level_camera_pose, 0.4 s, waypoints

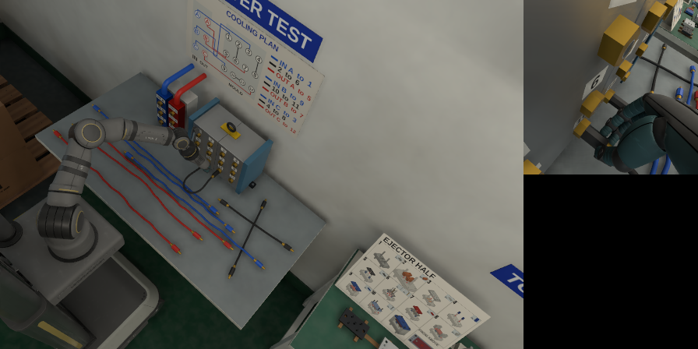R 15 1328 828, 0 93 38, 80 23 -56, 10, tips 11 29 104, 17 52 105, 4 50 106. Base. Camera 1392, 17 84 51, 98 -19 0
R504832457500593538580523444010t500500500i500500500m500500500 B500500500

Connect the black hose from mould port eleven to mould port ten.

R503832456500592539580523445000t504520492i500488496m501492496
